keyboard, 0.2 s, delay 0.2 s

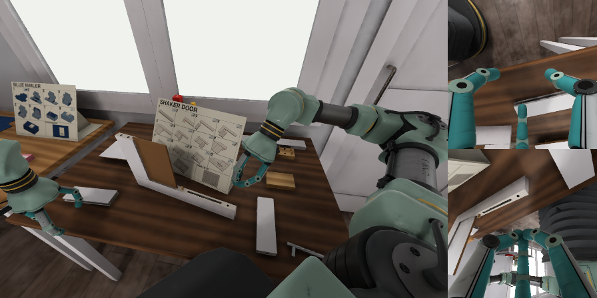R 39 366 320, -49 81 -31, 18 -25 -95, 0, tips 0 -7 146, 7 4 147, -6 5 147. L -488 464 267, -1 100 0, -99 -1 -10, 82, tips 0 49 147, 43 -24 146, -42 -24 146. Base. Head -33 38. Camera 545, 0 62 79, 100 1 0

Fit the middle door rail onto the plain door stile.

R> a1 L> a1 B 33 41 -3.8
